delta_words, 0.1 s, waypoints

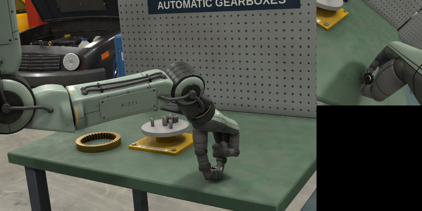R 97 430 1032, -1 100 -1, 64 1 77, 18, tips 19 30 148, 20 82 149, 8 52 85, -13 48 76. Base. Camera 456, -2 25 97, 100 8 0

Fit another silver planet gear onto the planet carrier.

R left 50 up 50 away 100 close 14t501516496i502484496m500500492r500501494 B499500501
